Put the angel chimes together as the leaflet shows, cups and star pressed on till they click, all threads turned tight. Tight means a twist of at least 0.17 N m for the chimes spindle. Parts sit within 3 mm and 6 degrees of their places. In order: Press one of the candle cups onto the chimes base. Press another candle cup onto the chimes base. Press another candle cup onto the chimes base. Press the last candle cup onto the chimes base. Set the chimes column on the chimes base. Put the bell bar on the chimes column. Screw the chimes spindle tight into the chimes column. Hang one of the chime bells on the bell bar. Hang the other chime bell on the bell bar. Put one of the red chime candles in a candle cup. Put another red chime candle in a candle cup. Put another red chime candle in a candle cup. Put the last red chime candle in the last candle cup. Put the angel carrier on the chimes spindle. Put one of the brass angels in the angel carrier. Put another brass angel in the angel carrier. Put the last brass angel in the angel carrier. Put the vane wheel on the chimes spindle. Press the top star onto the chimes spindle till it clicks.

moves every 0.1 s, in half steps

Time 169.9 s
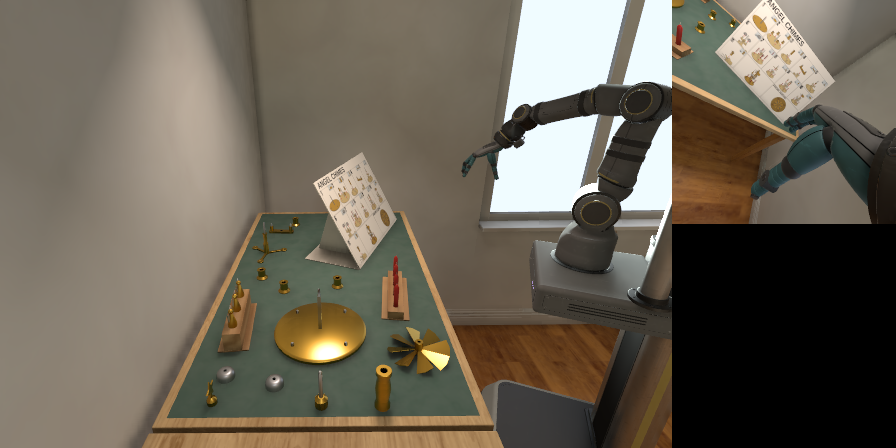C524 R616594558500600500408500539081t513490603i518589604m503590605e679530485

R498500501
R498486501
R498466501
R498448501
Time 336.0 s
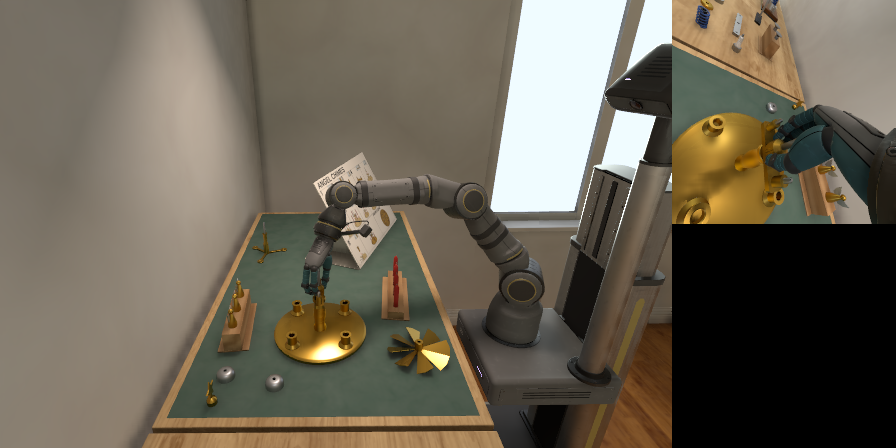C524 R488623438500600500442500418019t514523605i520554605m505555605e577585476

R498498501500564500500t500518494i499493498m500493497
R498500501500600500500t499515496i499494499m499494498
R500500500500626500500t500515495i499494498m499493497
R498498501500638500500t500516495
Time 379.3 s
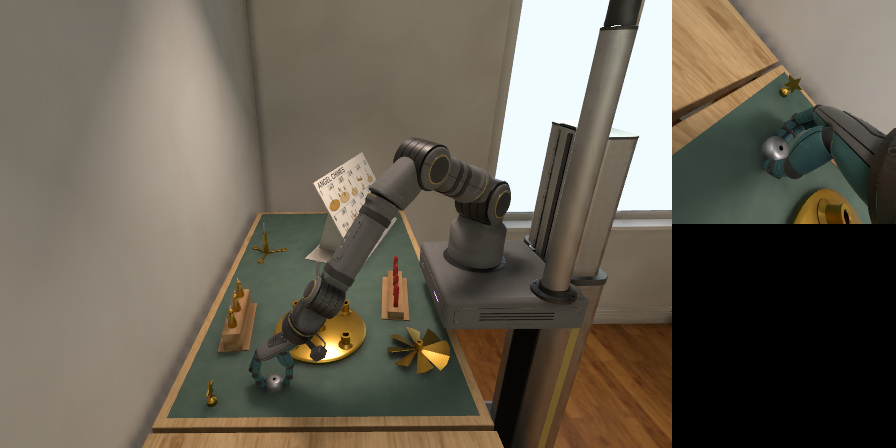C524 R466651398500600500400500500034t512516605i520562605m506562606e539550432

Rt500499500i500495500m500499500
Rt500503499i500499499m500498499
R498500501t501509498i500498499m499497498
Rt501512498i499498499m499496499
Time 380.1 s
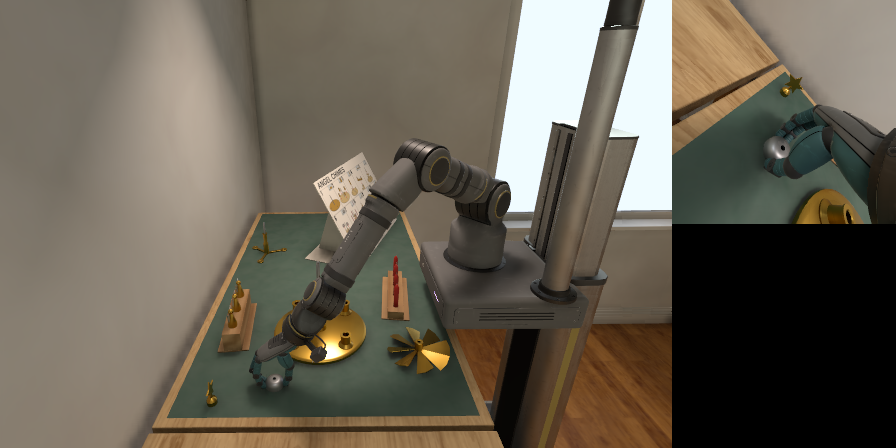C524 R466651398500600500400500500031t513517604i520560605m505561605e539550432

Rt500499500i500501500m500501500
Rt500499500i500502500m500502500
Rt500498500i500502500m500502500
Rt500497500i500503500m500503500
Rt500496500i500504500m500504500
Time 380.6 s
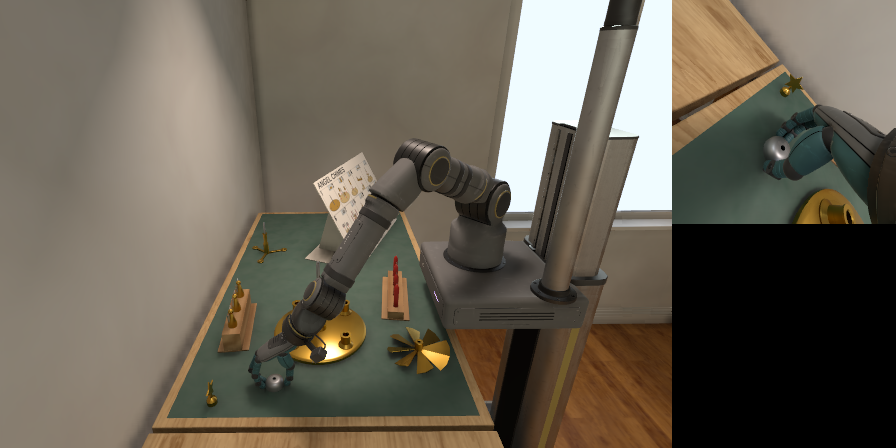C524 R466652398500600500400500500037t512514604i520563605m505564605e539550432

Ri500504500
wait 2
R500500503
R500502503
Rt500506500i500496500m500495500
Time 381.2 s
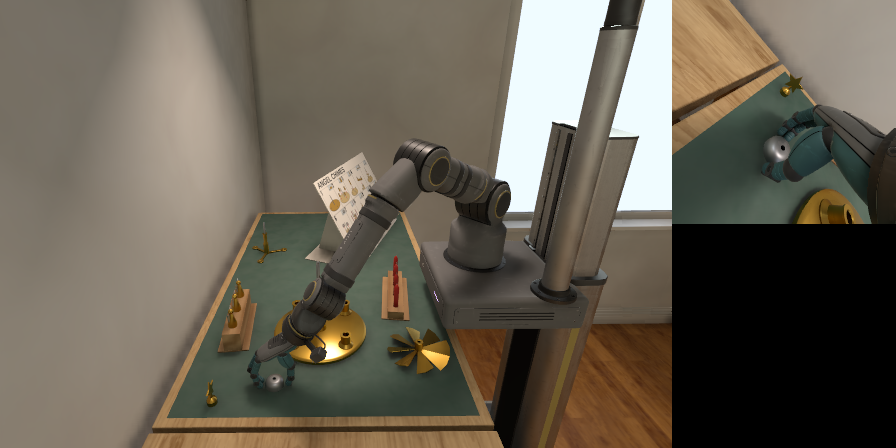C524 R466652398500600500400500500043t512511604i520567605m505567605e539550432

hold
R501502502i500495500
Rt500505500i500496500m500495500
Ri500496500
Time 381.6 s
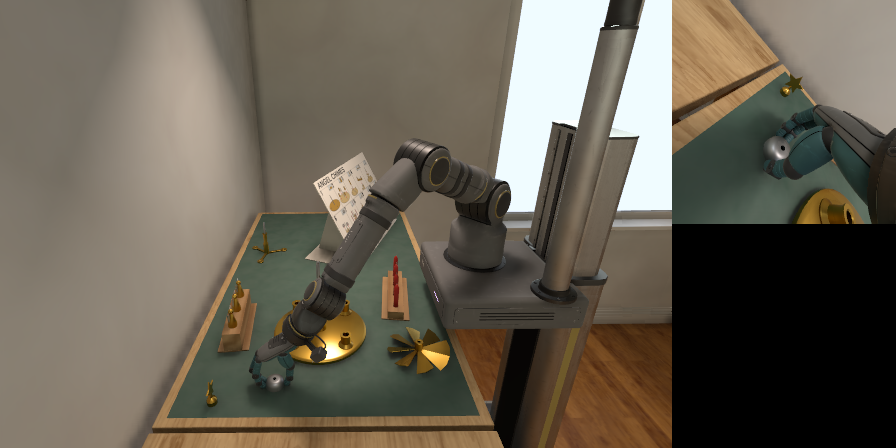C524 R466652398500600500400500500033t512515604i520561605m505562605e539550432

Rt501500500i500496500m500498500
Ri500499500m500501500
Rt501505499m500498499
Rt501510499i500498500m500496499
Rt501511498i500497499
Ri499496499m500495499
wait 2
R498482501
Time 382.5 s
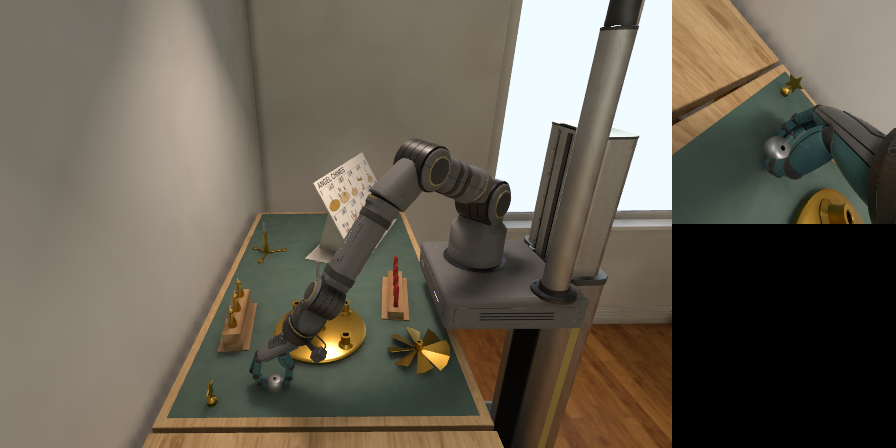C524 R466652398500600500400500500031t513517604i520560605m505561605e539550432

R498462504
R489438522t500508499
R480426545t500506499i500497500m500496499
R462426577
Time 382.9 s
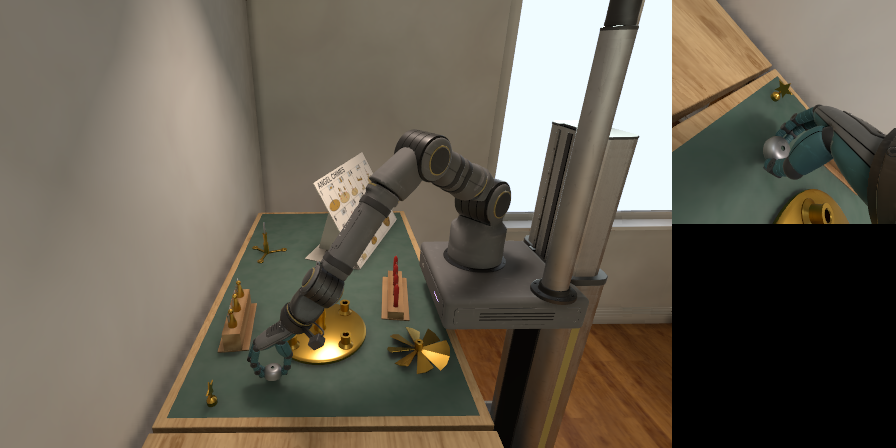C524 R465644400500600500400500500031t513517604i520560605m505561605e540545436

R449434602
R443440617
R447442624
R466436626
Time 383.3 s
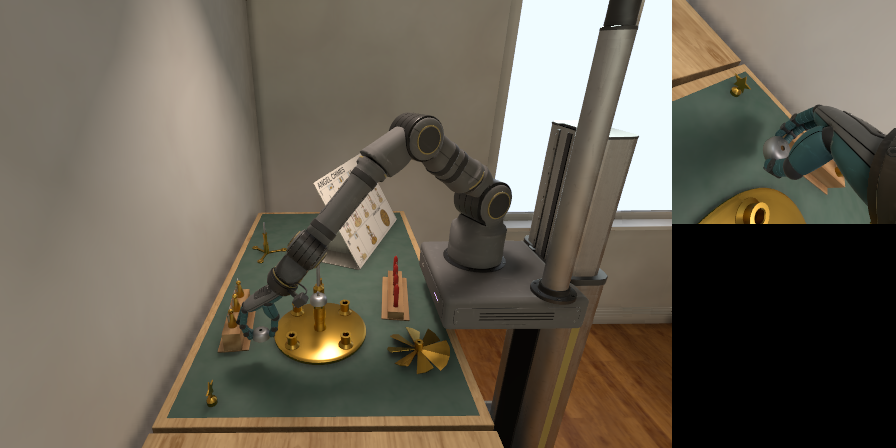C524 R456634417500600500400500500031t513516604i520560605m505561605e538539448

R491430624
R530428612
R566428596500498500500
R598434572
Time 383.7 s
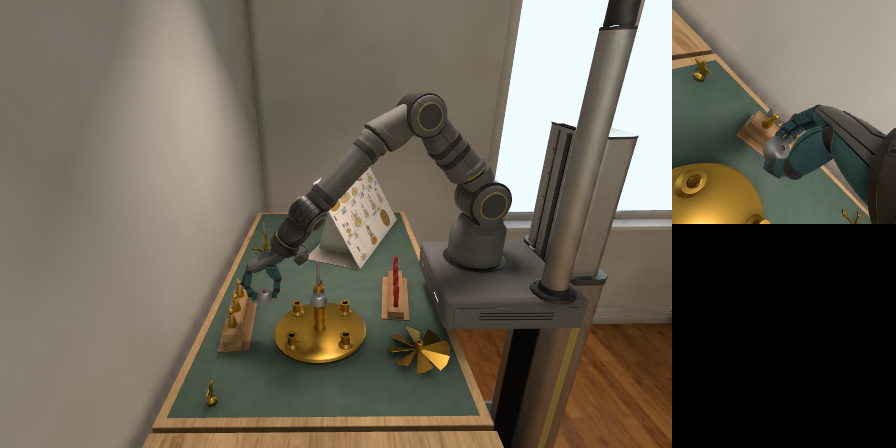C524 R458622436500600500400500500031t513516604i520560605m505561605e545529460

R617438557t500508499
R622446542t500509499i500496499m500495499
R617454536t500510499
R598472528
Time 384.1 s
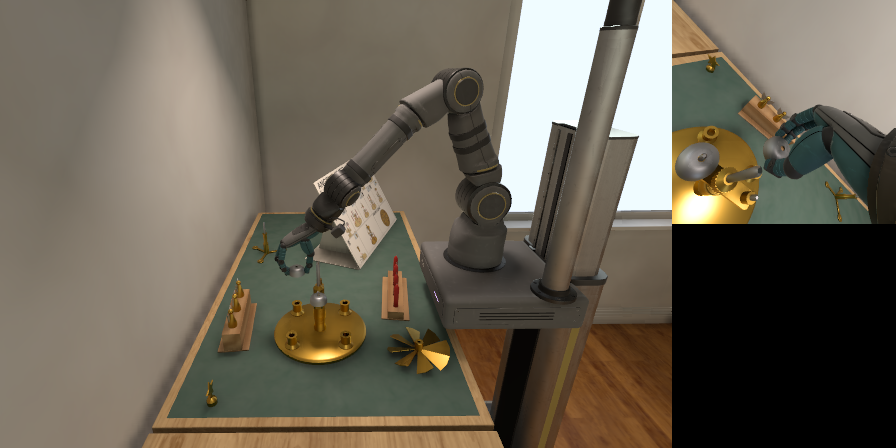C524 R477613445499600500400499499031t512517604i520559605m505561605e564519465

R577492522
R547514513
R525528505t500508499
R508526501t500506499i499498500m500496499
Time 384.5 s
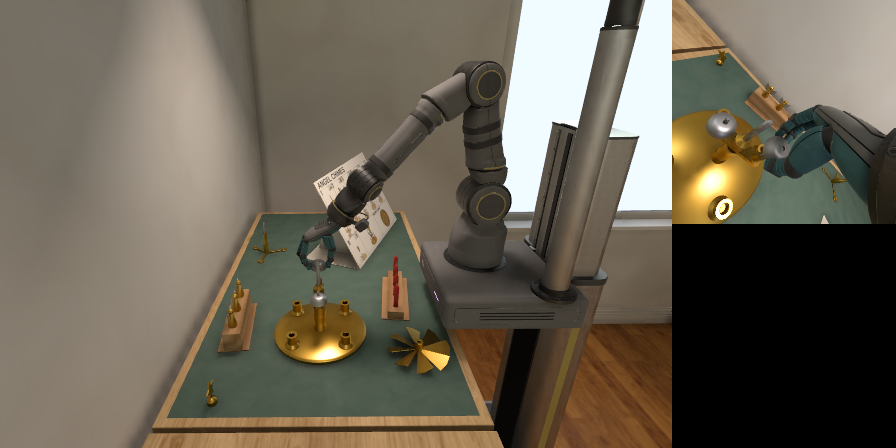C524 R487613447500600500400500499031t512517605i520559605m505561605e572516466

hold
hold
R498502501
hold
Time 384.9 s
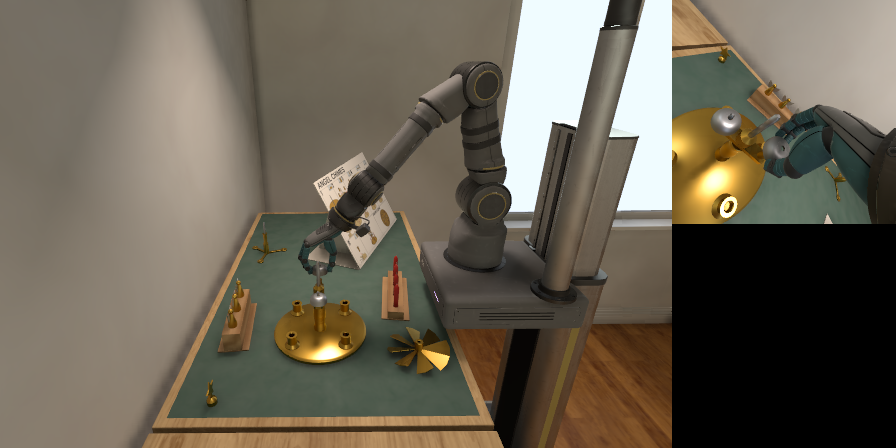C524 R488615447500600500400500499031t512516605i520560605m505561605e571516466

hold
hold
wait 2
R497504500
R497510500499500498500
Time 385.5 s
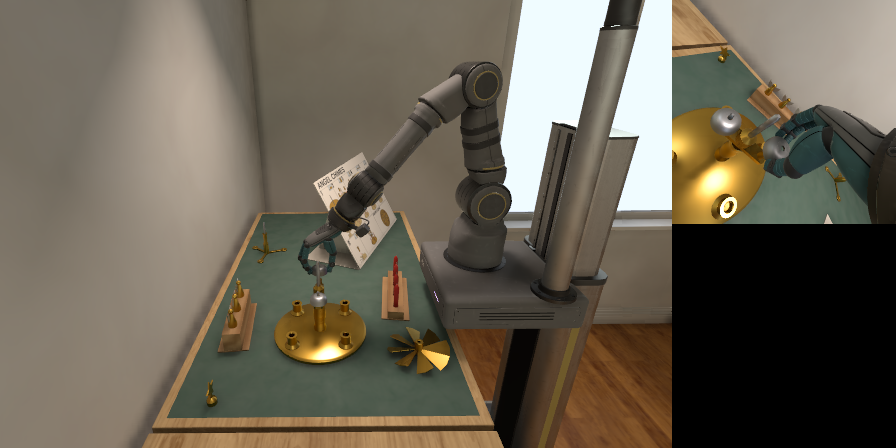C524 R488615447500600500400500499031t512516605i520560605m505561605e571517465

R497514500
R497512500
R498510501
R500508500
